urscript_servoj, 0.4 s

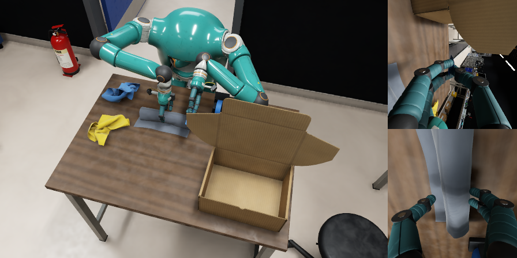R joints 134 46 -86 104 -77 83 86, 464 -2 59, 8 -1 -100, -100 0 -8, 64, tips 0 -41 146, 12 40 147, -12 40 147. L joints 93 55 -35 144 -151 115 69, 524 137 193, 93 0 -38, 38 -6 92, 0, tips 0 2 145, 12 -6 147, -12 -2 146. Torso joints 352. Base. Camera 1329 351 1184, -58 -14 -80, -25 97 1
servoj([2.3446, 0.7981, -1.5013, 1.8184, -1.3389, 1.4432, 1.5019]) # right
rq_move(125) # right
set_thumb([0.000, -0.041, 0.146]) # right
set_index([0.012, 0.040, 0.147]) # right
set_middle([-0.012, 0.040, 0.147]) # right
servoj([1.6177, 0.9546, -0.6076, 2.5114, -2.6385, 2.0086, 1.2075]) # left
rq_move(255) # left
set_thumb([0.000, 0.002, 0.145]) # left
set_index([0.012, -0.006, 0.147]) # left
set_middle([-0.012, -0.002, 0.146]) # left
set_torso([0.352])
set_base([0.000, 0.000, 0.0000])

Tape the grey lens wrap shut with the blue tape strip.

servoj([2.4229, 0.8152, -1.5343, 2.0143, -1.5484, 1.4182, 1.7200]) # right
rq_move(126) # right
set_thumb([0.000, -0.042, 0.146]) # right
servoj([1.6183, 0.9542, -0.6076, 2.5110, -2.6381, 2.0095, 1.2078]) # left
set_thumb([0.000, -0.012, 0.138]) # left
set_index([0.012, 0.007, 0.142]) # left
set_middle([-0.012, 0.007, 0.142]) # left
